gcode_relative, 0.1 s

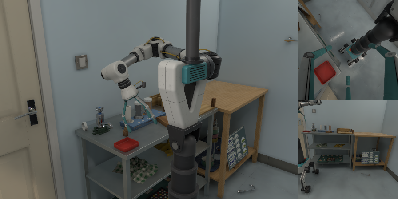R 245 0 1009, -32 -29 -90, -45 88 -12, 145, tips 0 -70 203, 72 42 199, -73 42 200. Base. Camera -605 840 1506, 67 -68 -30, -72 -69 -1

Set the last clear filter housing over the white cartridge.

G91 G1 X0.0 Y0.0 Z0.0 A0.0 B0.0 C0.0 S129.8
M100 (thumb) 0.0 10.5 0.0
